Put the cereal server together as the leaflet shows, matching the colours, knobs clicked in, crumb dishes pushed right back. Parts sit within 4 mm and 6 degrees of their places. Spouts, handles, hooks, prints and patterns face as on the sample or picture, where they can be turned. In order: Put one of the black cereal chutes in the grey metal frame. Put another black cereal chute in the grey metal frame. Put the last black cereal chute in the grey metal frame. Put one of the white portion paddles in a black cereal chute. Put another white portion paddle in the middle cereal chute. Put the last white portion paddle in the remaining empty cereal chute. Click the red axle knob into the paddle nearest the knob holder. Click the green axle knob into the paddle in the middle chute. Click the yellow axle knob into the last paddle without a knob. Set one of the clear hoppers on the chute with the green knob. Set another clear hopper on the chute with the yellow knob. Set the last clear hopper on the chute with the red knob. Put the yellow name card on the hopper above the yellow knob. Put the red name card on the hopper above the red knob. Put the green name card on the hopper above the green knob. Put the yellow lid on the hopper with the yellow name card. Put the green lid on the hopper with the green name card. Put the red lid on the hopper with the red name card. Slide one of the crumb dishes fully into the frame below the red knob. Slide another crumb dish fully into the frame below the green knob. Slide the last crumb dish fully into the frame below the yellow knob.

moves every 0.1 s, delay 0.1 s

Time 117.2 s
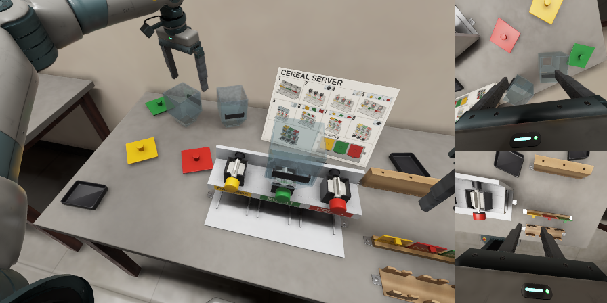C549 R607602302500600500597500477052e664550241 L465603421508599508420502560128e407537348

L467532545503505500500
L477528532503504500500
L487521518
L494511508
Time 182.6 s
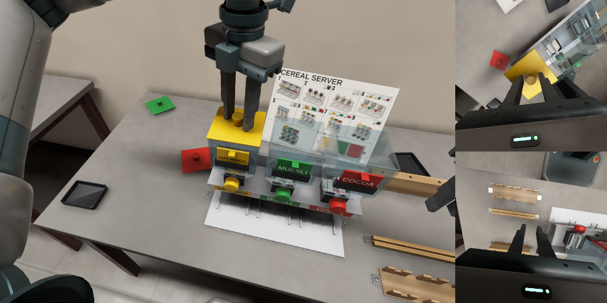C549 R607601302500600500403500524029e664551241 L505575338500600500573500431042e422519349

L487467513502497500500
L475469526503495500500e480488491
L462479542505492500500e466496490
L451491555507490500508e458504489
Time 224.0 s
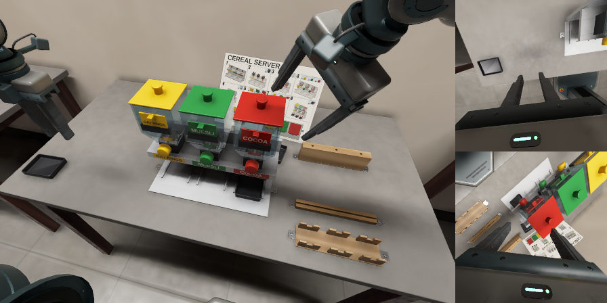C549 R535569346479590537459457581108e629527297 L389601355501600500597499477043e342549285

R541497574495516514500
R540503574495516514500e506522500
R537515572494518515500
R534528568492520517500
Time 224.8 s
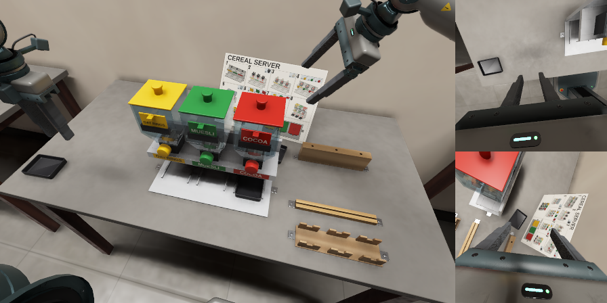C549 R554583385461587532506468594108e631544298 L389602355501600500597499477043e342549285

R490584503490516514500
R486584497490515513500
R484583493490514512500
R483583491490514512500
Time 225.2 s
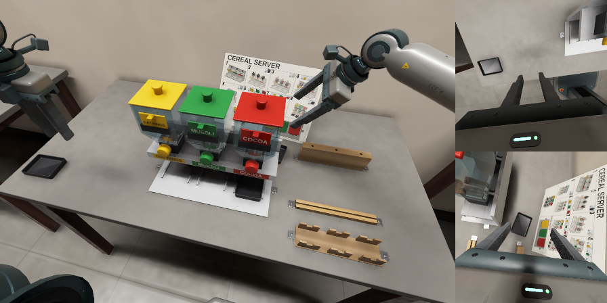C549 R550613387453583529529483594108e631566298 L389602355501600500597499477043e342549285

R484580491491513511500e493548494
R485575491491512510500
R489561493493509508500
R493545495
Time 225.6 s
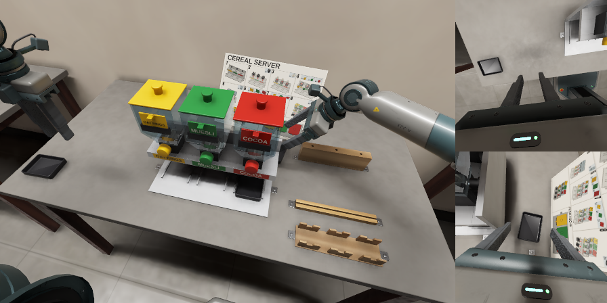C549 R545638385448581527543497590108e629580296 L389602355501600500597499477043e342549285

R497526497498503503500
hold
hold
hold
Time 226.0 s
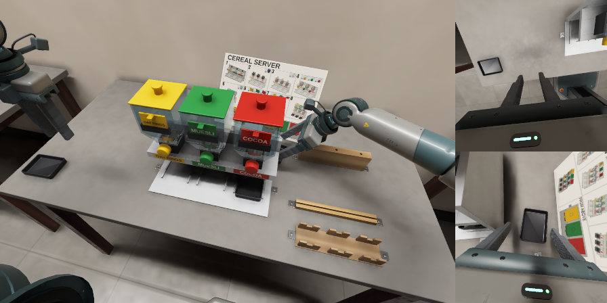C549 R544644384446580527545500589108e628584295 L389602355501600500597499477043e342549285

hold
R502506502
R504512505
R504518506
R504520506
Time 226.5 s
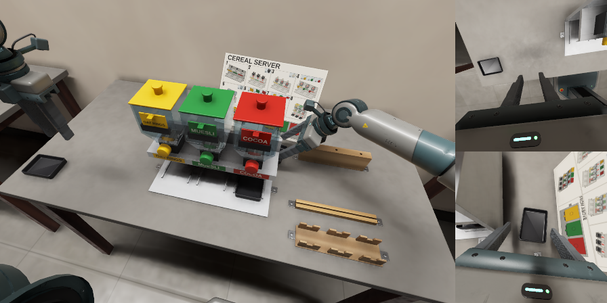C549 R545647385446580527545500589108e627586295 L389602355501600500597499477043e342549285

R503519503
R502516501
R501511499
hold
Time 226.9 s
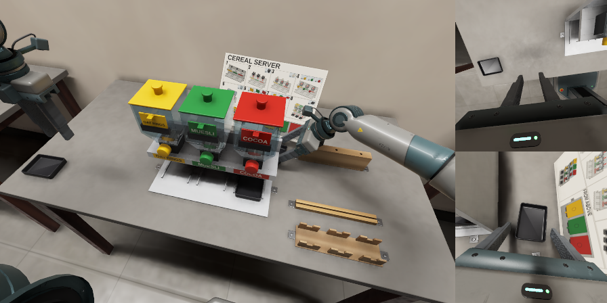C549 R545653387446580527545500589108e625589295 L389602355501600500597499477043e342549285

hold
hold
hold
R500499499500501500460
R500499499500501500460
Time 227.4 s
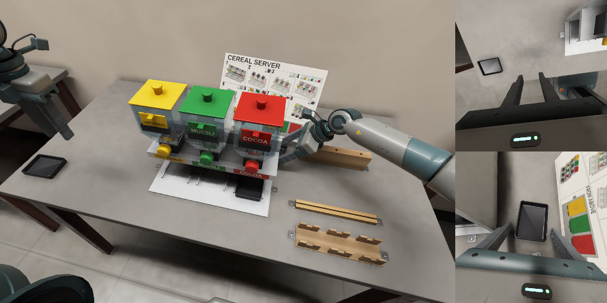C549 R546654387446580527545500589108e625589295 L389602355501600500597499477043e342549285

R501499499500500500460
R501499499500500500490
R501492499500500500490
R500480500500501500490
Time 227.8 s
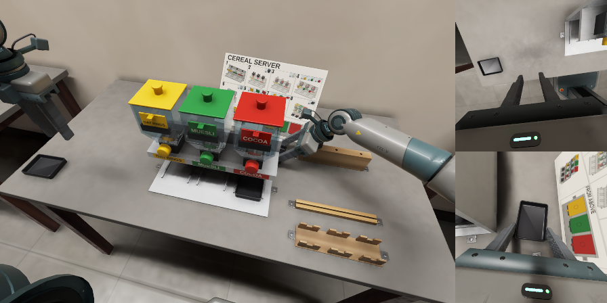C549 R546654387446580527545500589083e625589295 L389602355501600500597499477043e342549285

R501462502499504499500
R501445506498510498500
R501431510496518496500
R501422514495525495500
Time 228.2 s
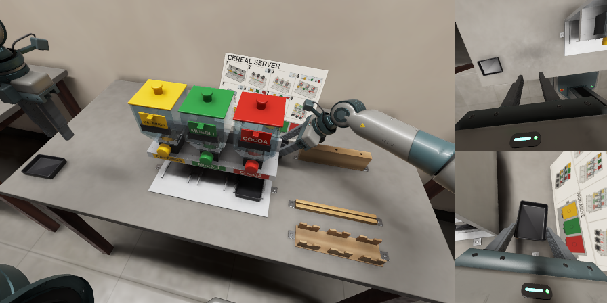C549 R546642388449581529551501586083e627580297 L389602355501600500597499477043e342549285

R500417515495530495500
R499415513496534496500
R498414508498535496500
R496413502499536497500e485439518
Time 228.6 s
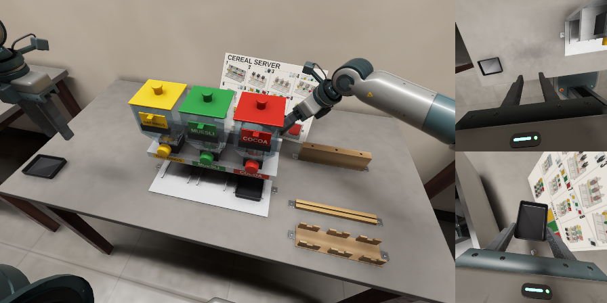C549 R546616393466585539576501564083e625563303 L389602355501600500597499477043e342549285

R495412496501537498500
R493412490502537499500
R492413485503537499500
R491415481505537500500
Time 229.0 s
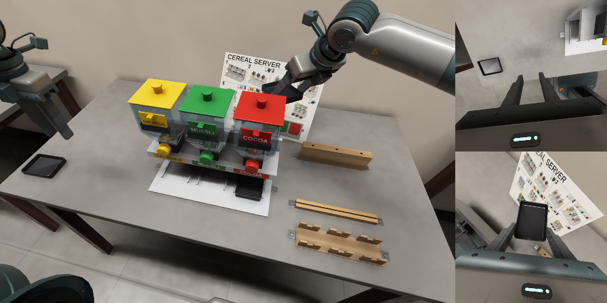C549 R544591392483586548594499534083e621547307 L389601355500600500597499477043e342548285

R491418477506536500500
R490422474508534501500
R491432475507528501500
R494447481506519501500
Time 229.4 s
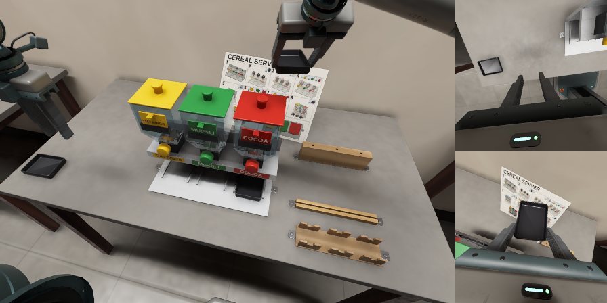C549 R540562385507582557600499490083e609524310 L389601355501600500597499477043e342548285

R497464488503511500500
R499480493
hold
R500497498501501500500
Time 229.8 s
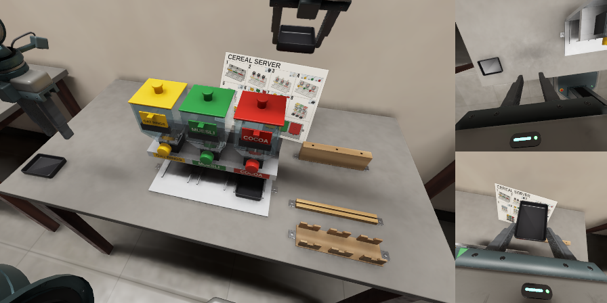C549 R539551381514580558597499477083e606518310 L389601355501600500597499477043e343548285

hold
hold
hold
hold
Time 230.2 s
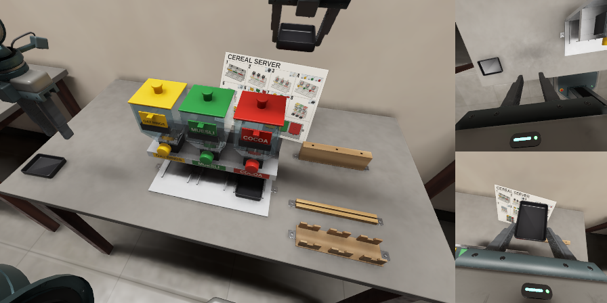C549 R539550381515580559597499477083e605518310 L389601355501600500597499477043e342548285

B494503500
B483509500
B470516500
B460521500
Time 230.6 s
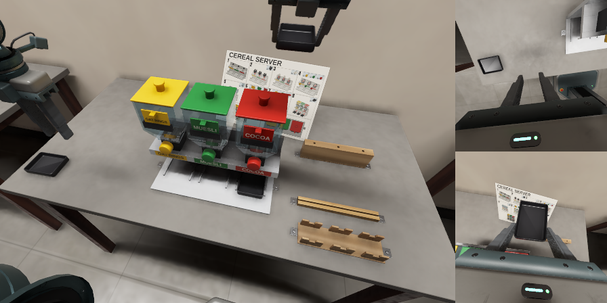C549 R538551381514580558597500477083e605518310 L389601354500600499597500477043e342548284

B452525500
B448528501
B446529501
B446528500
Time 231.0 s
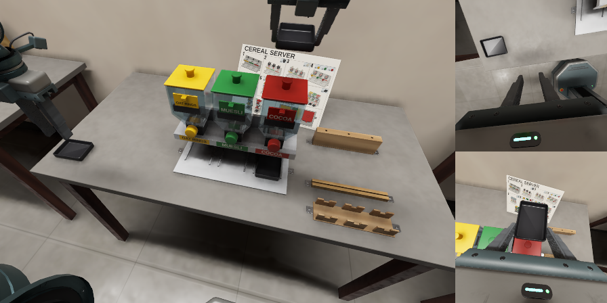C549 R538550381515580559597499477083e607518313 L389601354501600500597499477043e345549287

B450526500
B456523501
B465518501
B476513500
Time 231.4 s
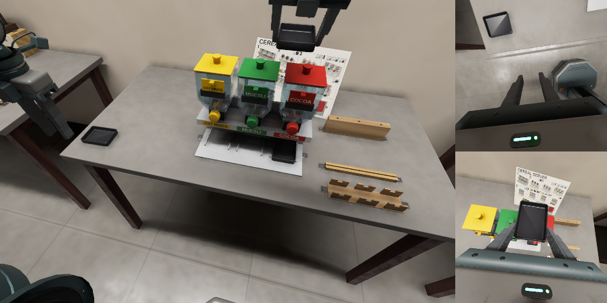C549 R539550382515579559597499477083e606518311 L390601355501600500597499477043e343548286

B488507500
hold
hold
hold
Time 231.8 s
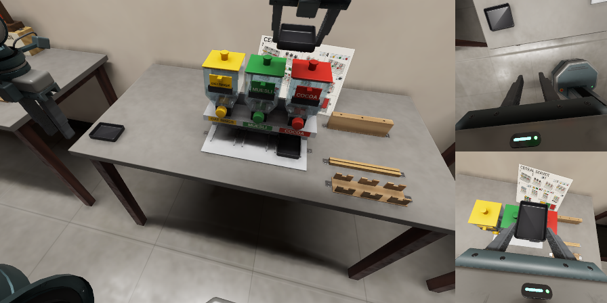C549 R539551382514580558597500477083e606518310 L390601355500600500597499477043e343548286

hold
hold
R499498497500500500500
hold
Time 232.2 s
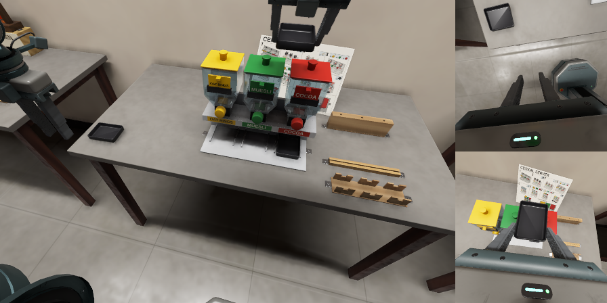C549 R539550381515580559597499477083e605518311 L389601355501600500597499477043e343548285

hold
R502499499
hold
hold
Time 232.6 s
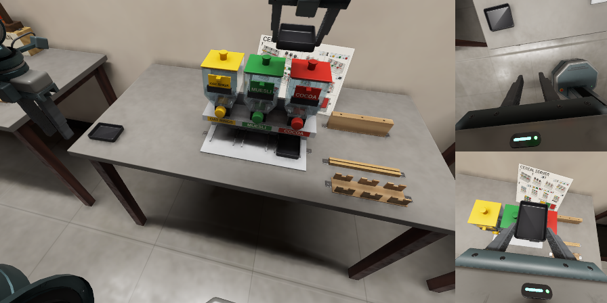C549 R539550381514580558597500477083e605518310 L389601355501600500597499477043e342548285

R496506489
R491514479
R484526465e500497499
R479536454e497496500
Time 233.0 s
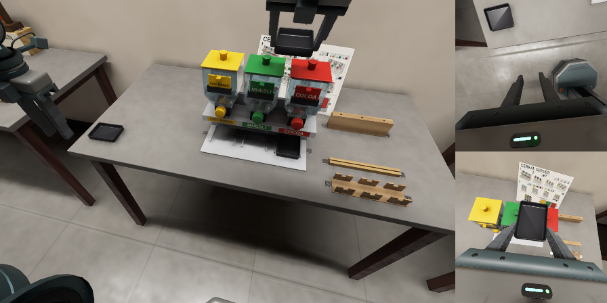C549 R536554376514580559597500477083e605519310 L389601355501600500597499477043e342548285

R475546449
R475554450
R476563457e484520514
R478568465e481517514
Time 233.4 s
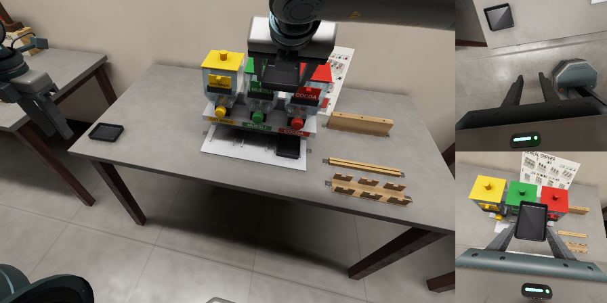C549 R528571361515579559597500477083e603521313 L389601355501600500597499477043e343548285

R481573475e480524515
R484576484e481536517
R487578494e483548517
R491579503e485554515
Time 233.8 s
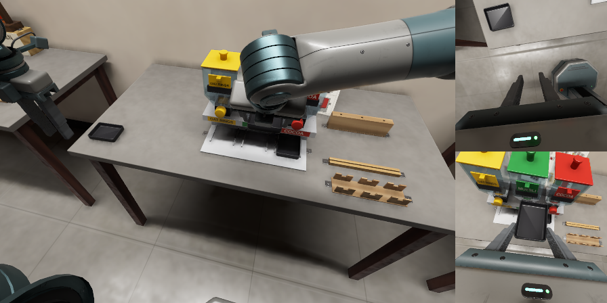C549 R522595356515580559597499476083e597531318 L389601355501600500597499477043e343548285

R494579511e490553511
R495578516e492555508
R497577519e491554505 Le502501502
R497576520e491554503
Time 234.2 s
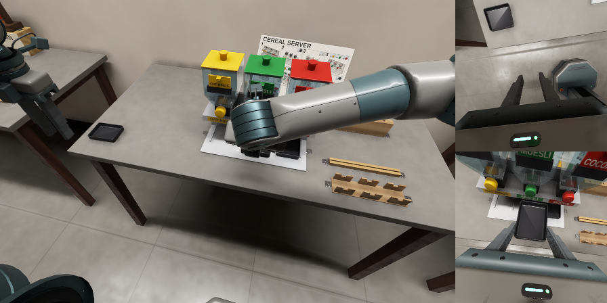C549 R520621360515580558597499476083e593548321 L389601355501600500597499477043e343548285

R497574520e489549502
R498568519
R500554518
R501537516
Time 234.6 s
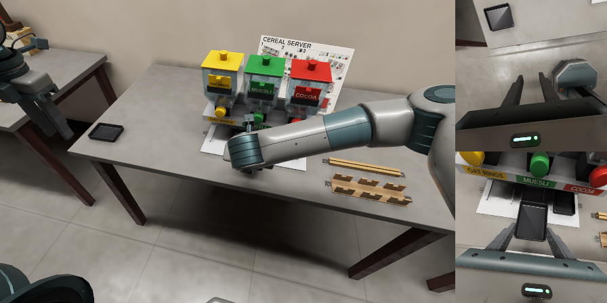C549 R519644367515580558597499476083e590563321 L389601355501600500597499477043e343548285

R502520511
hold
hold
R501499500
